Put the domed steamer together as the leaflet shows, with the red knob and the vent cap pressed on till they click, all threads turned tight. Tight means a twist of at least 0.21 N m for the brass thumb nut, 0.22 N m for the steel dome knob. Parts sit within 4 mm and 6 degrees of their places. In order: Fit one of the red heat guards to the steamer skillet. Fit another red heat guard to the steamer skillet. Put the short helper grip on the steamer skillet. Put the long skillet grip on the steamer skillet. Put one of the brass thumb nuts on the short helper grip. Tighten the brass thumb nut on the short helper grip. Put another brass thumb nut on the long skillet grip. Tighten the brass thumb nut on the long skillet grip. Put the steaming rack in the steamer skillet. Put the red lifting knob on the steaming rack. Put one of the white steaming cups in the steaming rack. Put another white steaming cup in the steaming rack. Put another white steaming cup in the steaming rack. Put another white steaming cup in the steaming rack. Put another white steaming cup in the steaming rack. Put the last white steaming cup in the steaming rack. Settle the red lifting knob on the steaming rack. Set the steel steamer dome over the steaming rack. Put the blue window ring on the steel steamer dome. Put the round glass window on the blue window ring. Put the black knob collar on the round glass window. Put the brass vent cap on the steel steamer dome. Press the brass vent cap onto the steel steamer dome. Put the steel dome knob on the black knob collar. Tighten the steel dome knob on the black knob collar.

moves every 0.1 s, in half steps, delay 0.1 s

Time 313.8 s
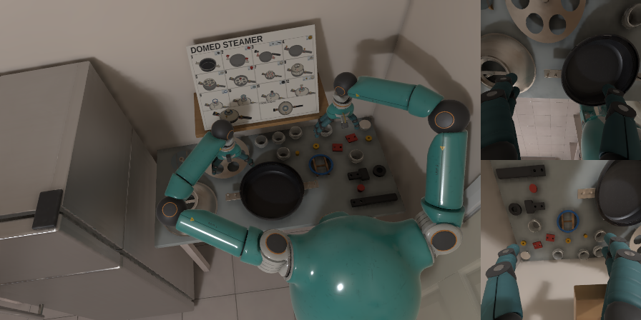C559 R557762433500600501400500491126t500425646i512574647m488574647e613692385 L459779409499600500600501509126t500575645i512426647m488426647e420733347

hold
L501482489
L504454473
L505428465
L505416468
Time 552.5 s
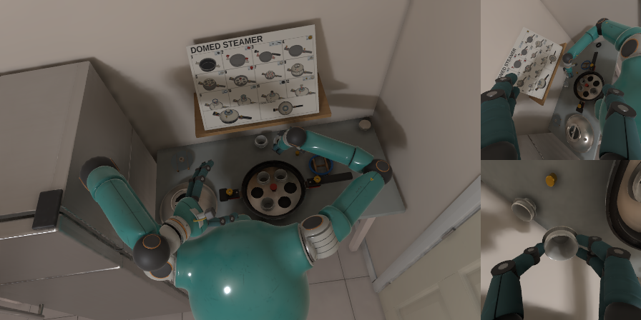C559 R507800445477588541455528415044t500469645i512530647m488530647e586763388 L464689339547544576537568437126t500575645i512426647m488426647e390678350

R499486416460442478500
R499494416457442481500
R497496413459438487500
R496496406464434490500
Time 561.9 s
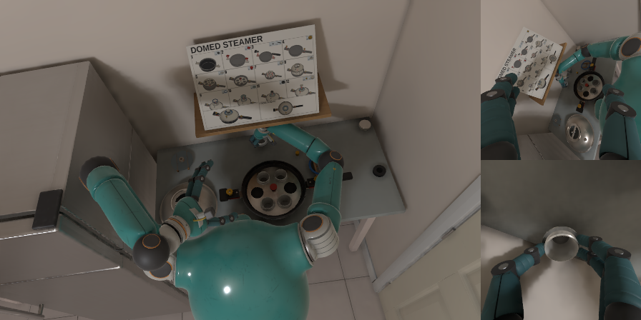C559 R485819470485591538420511442044t500469645i512531647m488531647e553778405 L464689339547545576537568437126t500575645i512426647m488426647e390679350

R499450493557500508500
R497428484552500507500
R494430451522500502500
R492450417489500499500
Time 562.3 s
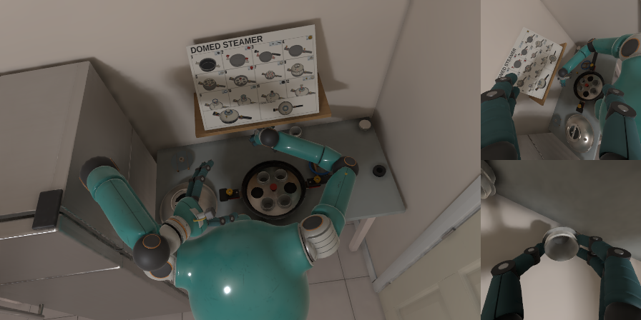C559 R484806465481573565419526448044t500469645i512531647m488531647e563779400 L464689339547545576537568437126t500575645i512426647m488426647e390679350

R491472399466498496500
R491490392451498493500
R491500392443500492500
R489502396443500492500e477474519
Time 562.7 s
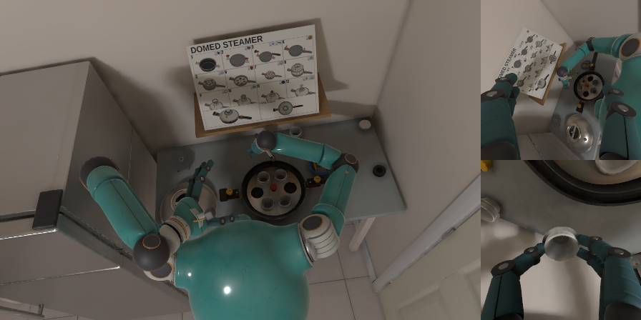C559 R482803439484592535419508441044t500469645i512531647m488531647e560776403 L464689339547545576537568437126t500575645i512426647m488426647e390679350

R489502393449500494500e488464514
R491502392462500494500e498462510
R491504387478498498500e499478506
R492508388
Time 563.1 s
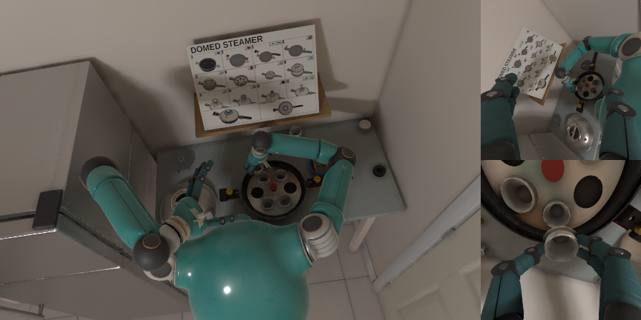C559 R480805415486598514420497440044t500469645i512531647m488531647e559769405 L464689339547545576537568437126t500575645i512426647m488426647e390679350

R494524413494500499500
R494534441
R496526470
hold
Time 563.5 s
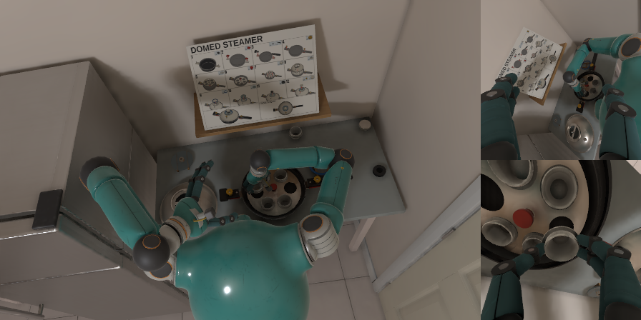C559 R479810404486598513420496441044t500469645i512531647m488531647e558773405 L464689339547545576537568437126t500575645i512426647m488426647e390679351

R502502499
hold
Rt500510498m500491498
R500506500497500500500t500508498i500492498m500492498
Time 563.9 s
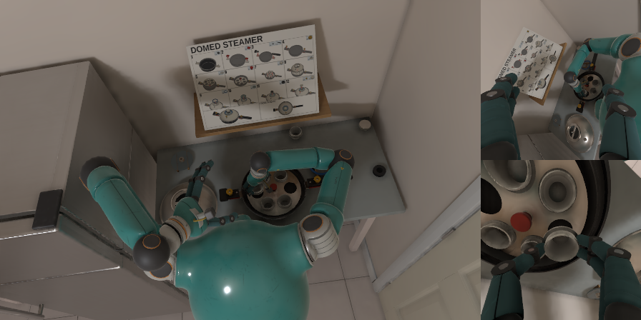C559 R479810404486598512420496441044t500469645i512531647m488531647e558773404 L464689339547545576537568437126t500575645i512426647m488426647e390679350

R500518500t500507499i500493498m500493499
R500538500t500506499i500494498m500494499
R499550498i500495499m500495499
R499542498t500506499
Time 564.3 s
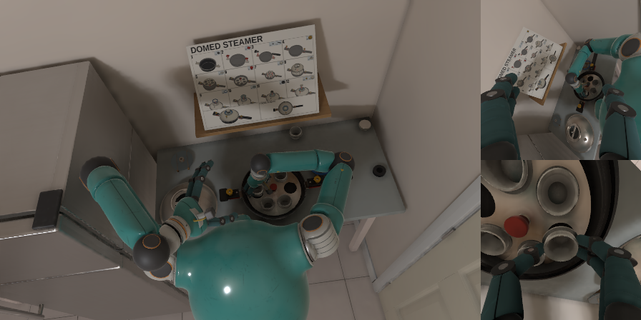C559 R479818404487599511420495441045t500468646i512531646m488531647e559778403 L464689339547545576537568437126t500575645i512426647m488426647e390679351

R500524500
R500510500m500496499
hold
Rt500505499
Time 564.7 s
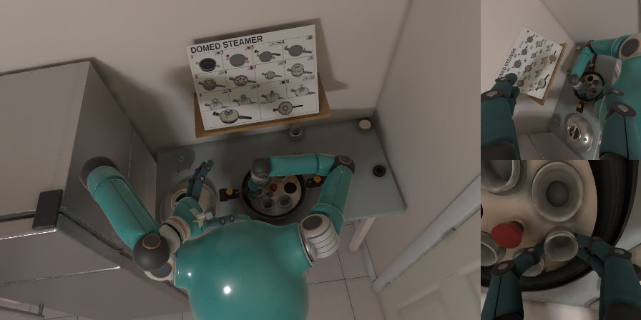C559 R479820404487598511420496441045t500468646i512531646m488531647e559780402 L464689339547545576537568437126t500575645i512426647m488426647e390679350

Ri500496499
Rt500504500m500497500
Rt500501500i500499500m500499500
R500502500t500499500i500501500m500501500
Rt500498500i500502500m500502500
Rt500496500i500504500m500503500
Rt500495500i500505500m500504500
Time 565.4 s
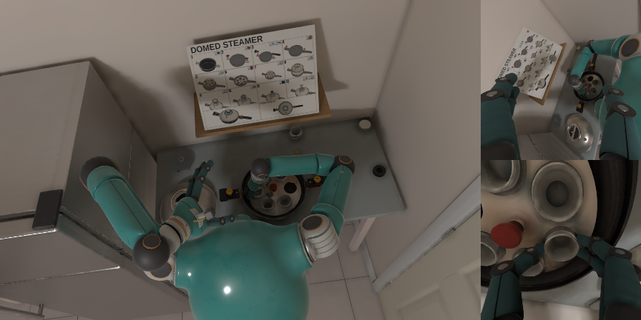C559 R479820404487598511420496441048t500467645i512533646m488533647e559780402 L464689339547545576537568437126t500575645i512426647m488426647e390679351

Rt500491500i500506500m500506500
Rt500491500
Rt500491500
Rt500493500
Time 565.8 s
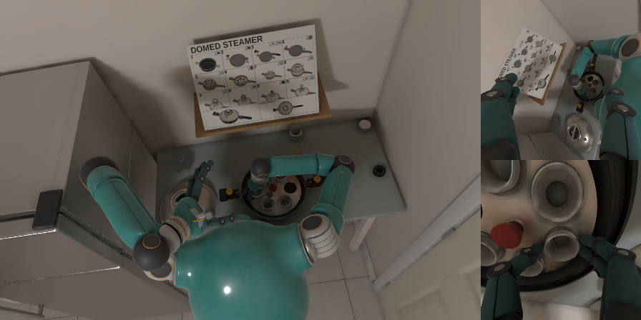C559 R479820404487598511420496441060t500461645i512538646m488538647e559780402 L464689339547545576537568437126t500575645i512426647m488426647e390679351

hold
R500498500
R501488502t500499501
R505456509501502502500t500502500
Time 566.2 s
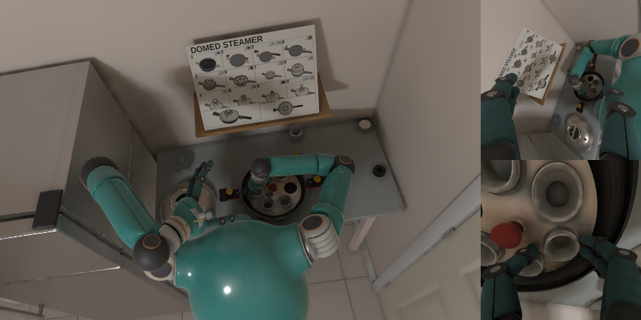C559 R479819404487598511420496441066t500455645i512538646m488539647e559779402 L464689339547545576537568437126t500575645i512426647m488426647e390679351

R511426520504504502500t500504500
R530434550508506504500t500504500
R548462579511508504500
R559486596511508504500
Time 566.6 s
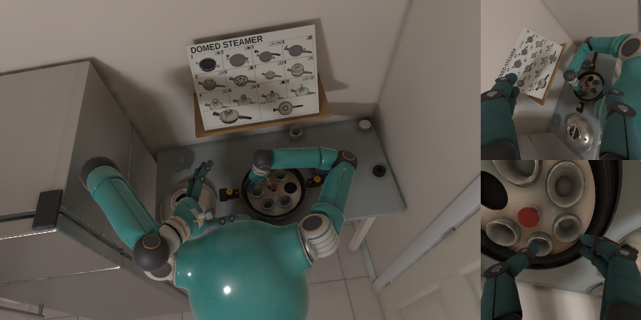C559 R485807414485597517417497444062t500459645i512538646m488539647e566771401 L464689339547544576537568437126t500575645i512426647m488426647e390679351

R560498601512508503500
R560502601512510503500
R559502599514510502500
R560502601525508503500
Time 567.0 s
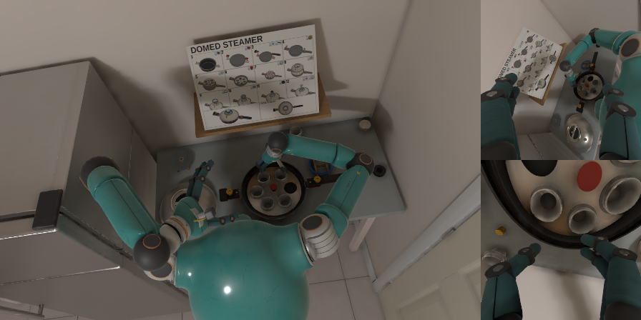C559 R498806437485595527414500450062t500460646i512538646m488539647e576769396 L464689339547545576537568437126t500575645i512426647m488426647e390679351

R560504598538508506500e545496464
R562506596545510508500
R561506595547510508500
R559506596542510507500
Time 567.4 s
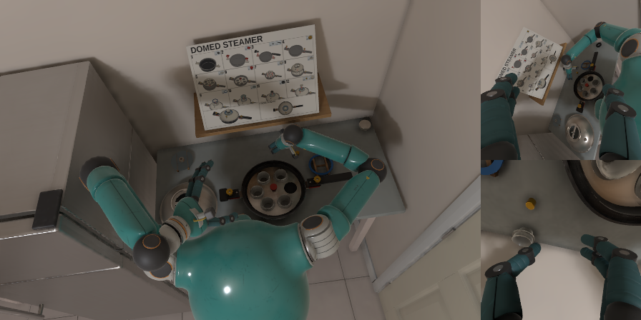C559 R512807459483582555410510457062t500460646i512538646m488539647e585770387 L464689339547545576537568437126t500575645i512426647m488426647e390679350

R556508596533510507500
R552530587508508504500
R538552567482508499500
R520550541468508498500
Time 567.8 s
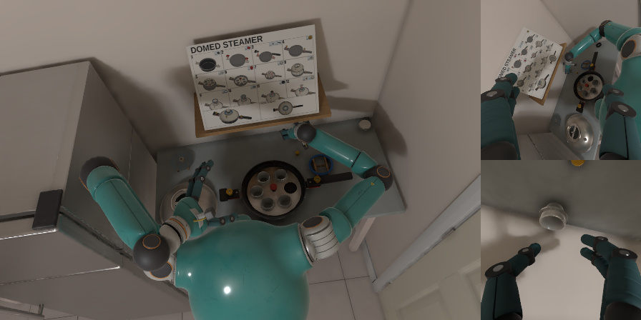C559 R523811476485576563408512463062t500460646i512538646m488539647e584773388 L464689339547545576537568437126t500575645i512426647m488426647e390679350

R504538515466504496500
R498518501478502498500
R499506498
hold
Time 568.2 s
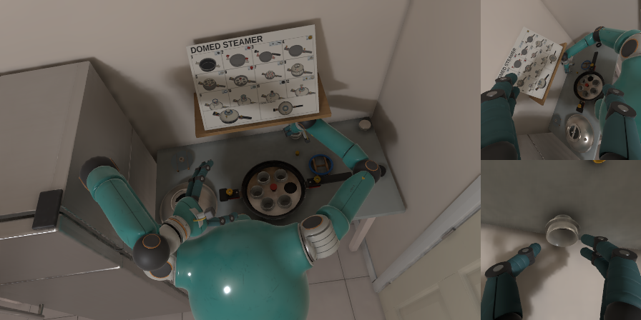C559 R524818479488587547407506464062t500460646i512538646m488539647e578773393 L464689339547545576537568437126t500575645i512426647m488426647e390678350

hold
R500510503483500498500
R501520504465500495500
R498522504459498494500
